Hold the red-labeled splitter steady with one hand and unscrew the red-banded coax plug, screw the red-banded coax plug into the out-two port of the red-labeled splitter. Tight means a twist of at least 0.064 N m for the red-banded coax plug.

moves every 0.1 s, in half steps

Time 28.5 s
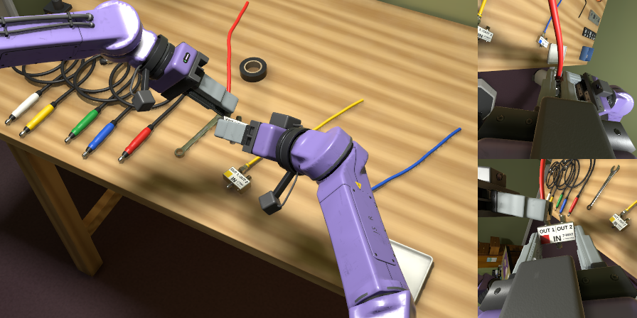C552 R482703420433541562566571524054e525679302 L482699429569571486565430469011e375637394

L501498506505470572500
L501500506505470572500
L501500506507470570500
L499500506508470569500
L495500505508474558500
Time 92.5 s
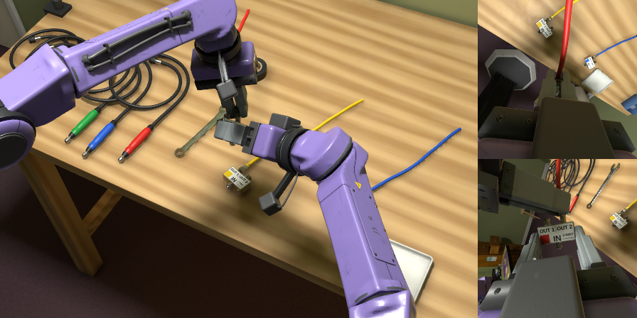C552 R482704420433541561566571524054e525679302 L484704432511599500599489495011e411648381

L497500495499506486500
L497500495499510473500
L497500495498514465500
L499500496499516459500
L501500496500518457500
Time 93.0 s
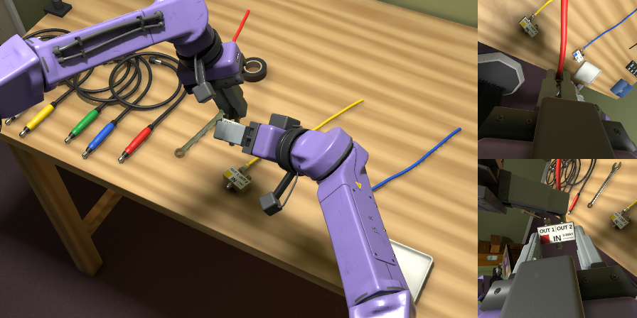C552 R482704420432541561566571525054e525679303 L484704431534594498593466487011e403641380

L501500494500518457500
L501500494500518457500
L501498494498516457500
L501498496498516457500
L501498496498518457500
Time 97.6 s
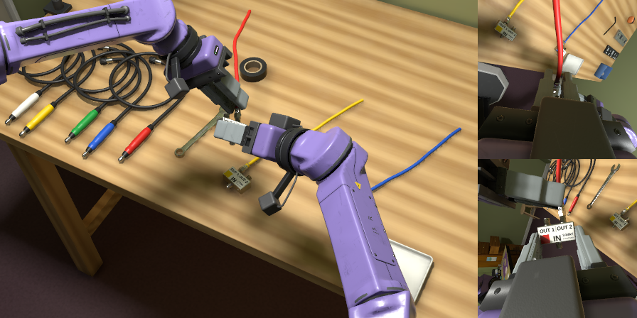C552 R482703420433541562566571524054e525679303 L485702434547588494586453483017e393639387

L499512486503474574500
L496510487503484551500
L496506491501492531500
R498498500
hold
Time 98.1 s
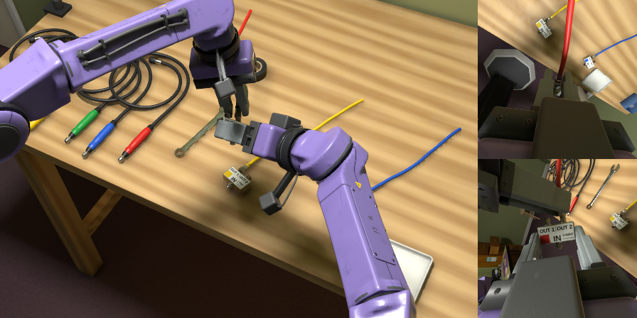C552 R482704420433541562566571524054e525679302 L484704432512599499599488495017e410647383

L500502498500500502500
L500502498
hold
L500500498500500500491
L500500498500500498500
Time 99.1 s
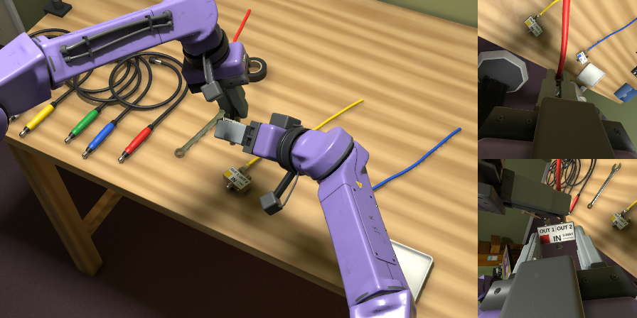C552 R482704420432541561565571525054e524679303 L485704431528596498595472489011e402641383

L501496496500526431496
L503496496501526429504
L504496499501528429500
L504496499501528429500
L504494501499528429500
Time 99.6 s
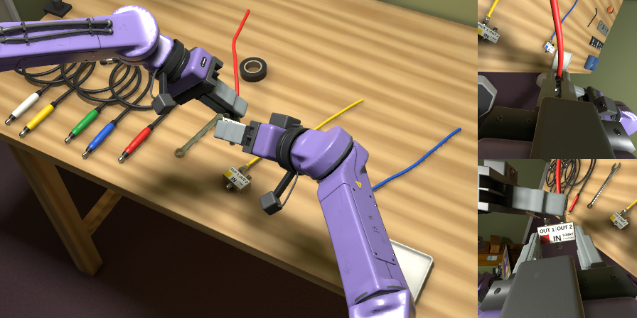C552 R482704420432541561566571525054e524679303 L486704431571569488565428474011e378640397

L502494502499526429500
L502494502499526427500
L499494504499526427500
L499496504499526427500
L499496506499524427500
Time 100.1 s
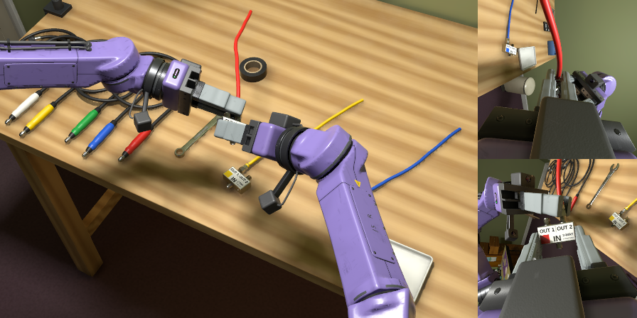C552 R482704420433542561566571524054e524679303 L486703431592524470513407467011e360667420

L499498506499524427500
L499498504499522427500
L500498502499522427500
L500498500500522431500
L498496500501518441500
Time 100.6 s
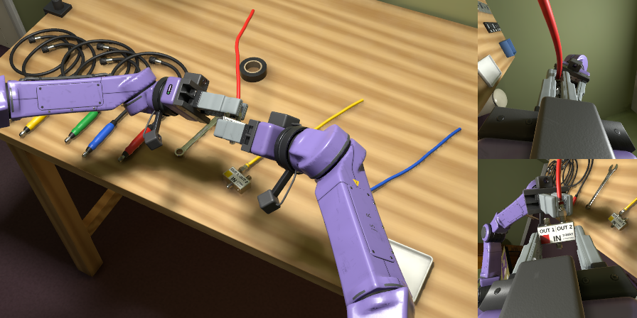C552 R482704421434543562567571523054e524678303 L486702431586479454463412470011e365694426

L496496497500512455500
L496498499501506474500
L498498500
hold
hold
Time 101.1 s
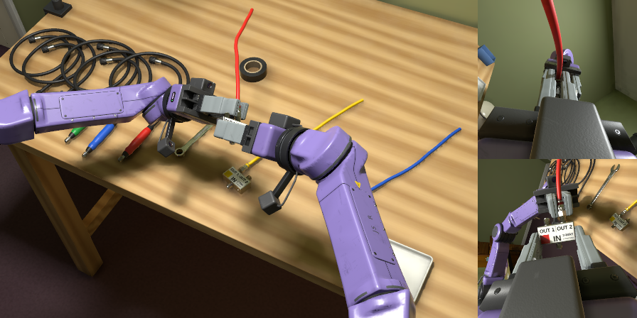C552 R482704420433541562566571525054e524679303 L486701430575459448440425473011e371701426

L499500504500492520510
L499498508500484545506
L496498509501474575500
L494502509502466598500
L496504509502460612500e448336464
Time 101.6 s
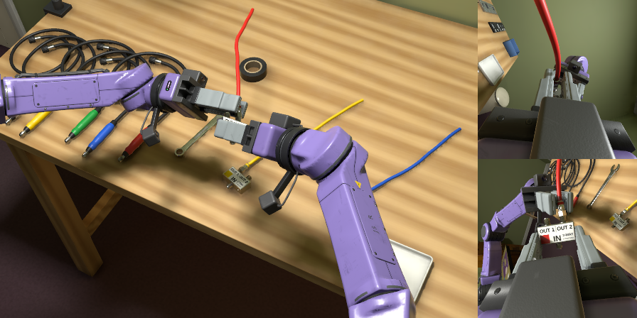C552 R482704420433541562566571524054e525679303 L486701432590490457475409468017e361687425

L498504512504458614500e492318442
L502502513503456616500e554292406
L500498512504454621500
L498496510506452625500
L497496504507450627500
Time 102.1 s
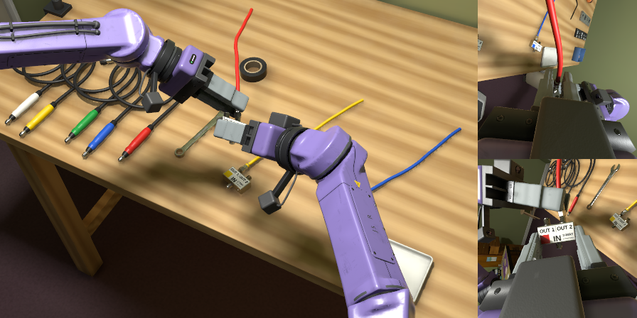C552 R482704420433541562566571524054e525679303 L486703433573566484561426473017e373646405

L497500493507456617500
L499508486506464601500
L497512483505474574500
L496510487503482551500
L498506489501490531500
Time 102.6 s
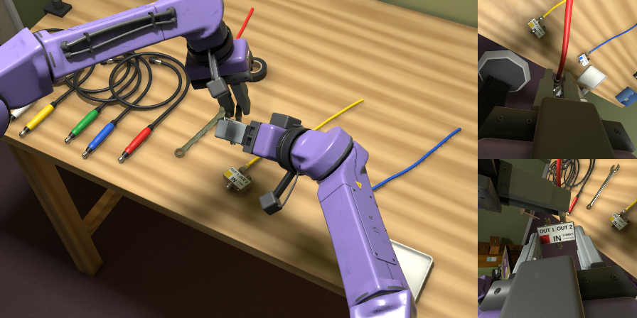C552 R482704420433541562566571524054e525679303 L485704432517598499598483494017e405646387

hold
hold
L500502498
hold
hold
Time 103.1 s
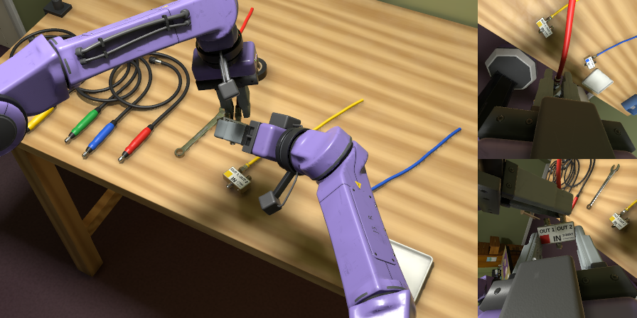C552 R482704420433541562566571524054e525679303 L485704431511599500599489495017e408648387

L498500500500502498491
L496500499501504496500
L494500499501508484500
L494500497499512469500
L497500495499518451496
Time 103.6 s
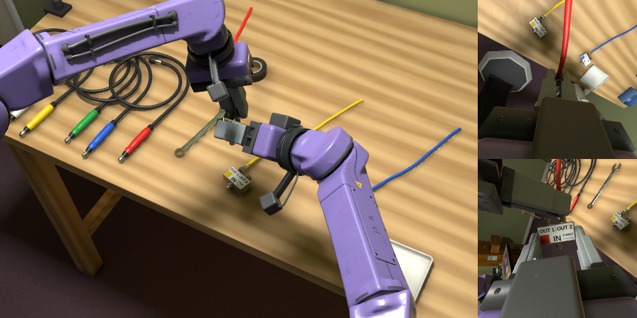C552 R482704420432541561565571525054e525679303 L485704431519598499598481492011e403644386

L499498496499522439504
L501498496500526433500
L503496496500528431500
L503496496498528431500
L504496499499528429500
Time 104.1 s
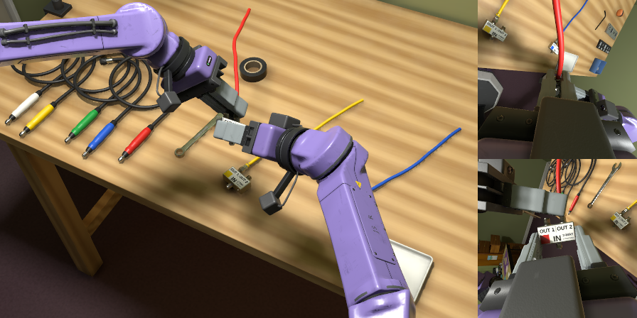C552 R482704420432541561566571525054e524679303 L485704431566575490571434475011e380640396

L502496498499528429500
L502496500499528429500
L502494502499526429500
L500494502499526429500
L499496504499526427500
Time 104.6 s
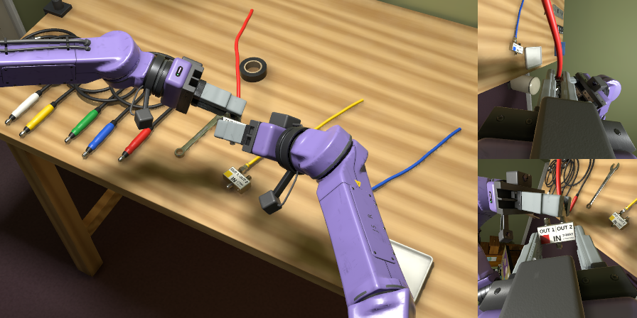C552 R482704420433542561566571524054e524679303 L486703431591532473522409466011e360664418

L497496504499526427500
L499496506499524427500
L499498504499524429500
L500498502499524427500
L500498500499522429500
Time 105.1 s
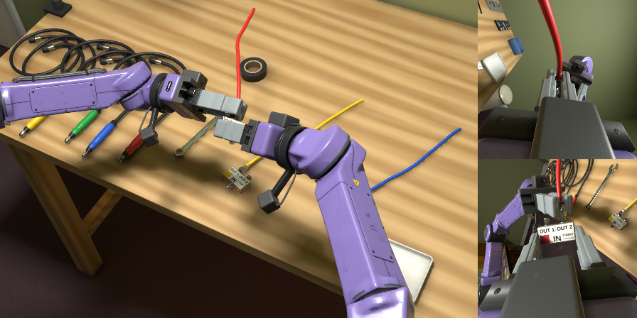C552 R482704421434543562567571523054e524678303 L486702431587482454466412469011e360694426

L498496498499518439500
L498496498498514453500
L498496498499508469500
L498496500501502486510
L498496502501494514506
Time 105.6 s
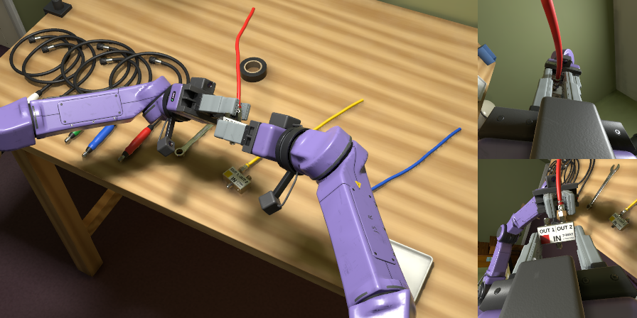C552 R482704420433541562566571524054e524679303 L486701430575460448441424473021e370706425

L497498506500486543500
L496498509501474575500
L493502515502464600500e418368491
L495502515503460608500e443352479
L497504514503460604500e484336465
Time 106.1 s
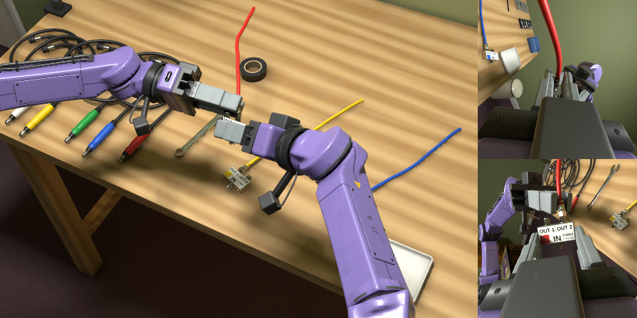C552 R482704420433541562566571524054e525679303 L486702432592507462493406467017e357686425

L502502511504460602500
L500500510504458611500
L496496509507454619500
L495496505508450625500
L497498495508452621500
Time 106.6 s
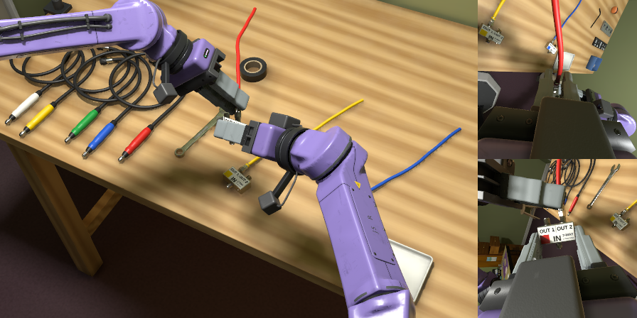C552 R482704420433541562566571524054e525679303 L485702434558581491578441478017e375647405

L498504487507460605500
L499510484505470582500
L496512487502480557500
L496508491499488536500
hold
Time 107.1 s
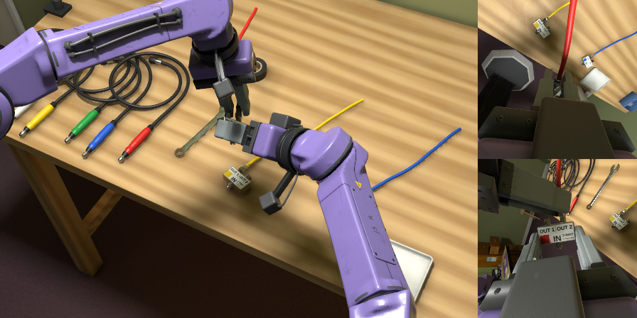C552 R482704420433541562566571524054e525679303 L485704432513599500599487495017e403647391

L499502496501500508500
hold
hold
hold
hold
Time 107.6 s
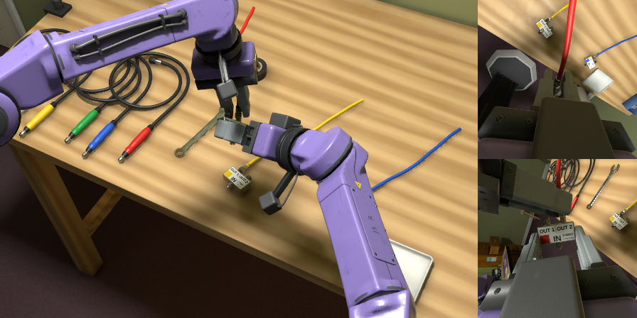C552 R482704420433541562566571524054e525679303 L485704432511599500599489494017e405649390

L500500498500502500491
L500500498501504496500
L496500499501508484500
L496500497499512469500
L496500497498518453496
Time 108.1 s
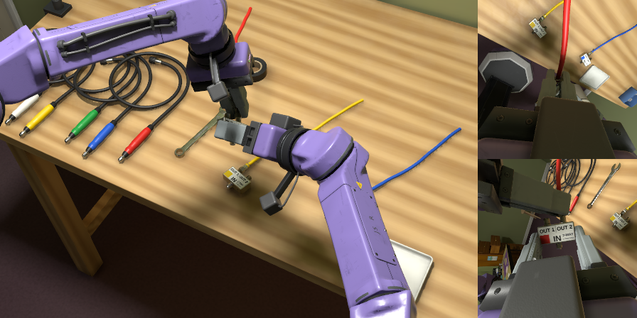C552 R482704420432541561566571525054e525679303 L485704431519598500598481490011e401646391

L497500495499524441504e385468540
L499498496498526433500
L501498496499528429500
L502498498499528429500
L504498499499528429500
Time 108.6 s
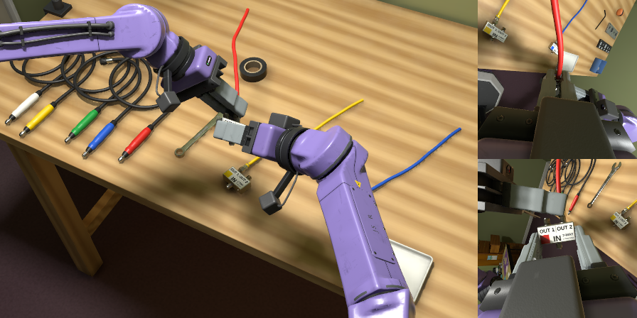C552 R482704420432542561566571525054e524679303 L485704431566575490571434474011e376644402

L504496499498528431500
L502496500499528429500
L502496500499528429500
L500496502497528428500
L499496504499526429500
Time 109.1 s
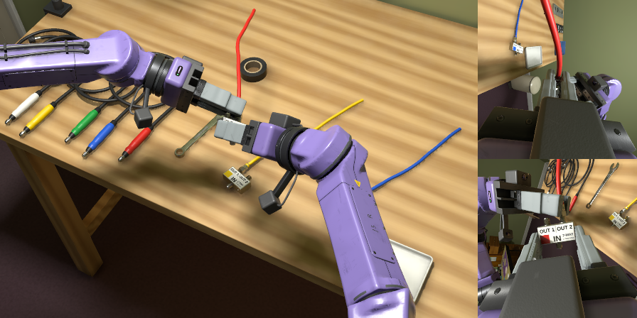C552 R482704420433542561566571523054e524679303 L486703431590532472521409465011e358670421

L499496504499526429500
L499498504499524429500
L500498502499524429500
L502498502499524427500
L500496500499524429500
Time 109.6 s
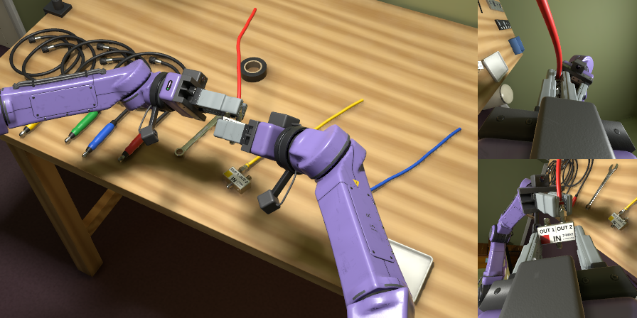C552 R482704421434543562567571523054e524678303 L486702431587483453466412468011e360700426

L500496498499520439500
L498496498499514451500
L498498498499508469500
L498498498498502487510
L498498502499494514506
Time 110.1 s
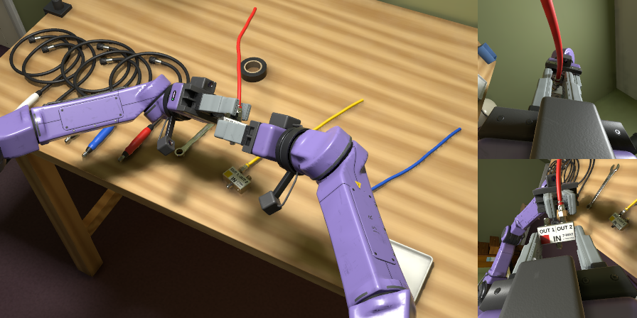C552 R482704420433542562566571524054e524679303 L486701430575461446441424473021e370711424

L497496506501484541500
L498496510504476568500
L496500511504468588500
L496502513505464596500e441352491
L498502512503462596500e475338479
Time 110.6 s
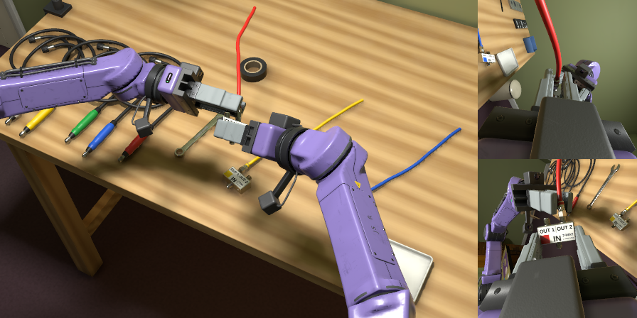C552 R482704420433541562566571524054e525679303 L486701432592503460488407466017e357692425

L500502510503462594500e511318459
L501502508504460600500
L496498509506458611500
L494496509507454619500
L496496501508452623500
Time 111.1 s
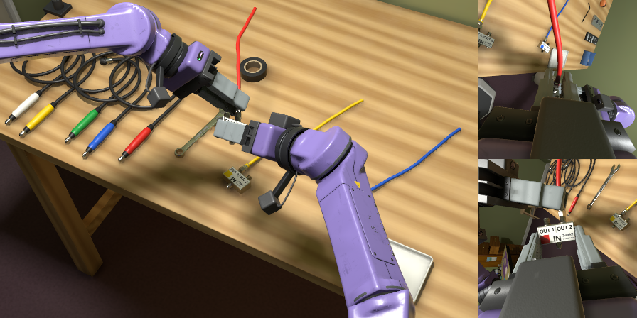C552 R482704420433541562566571524054e524679303 L486703433565575487570434474017e370652411

L497500491508454613500
L499506484507462597500
L499510484505474572500
L496510487503484549500
L496506491501492529500
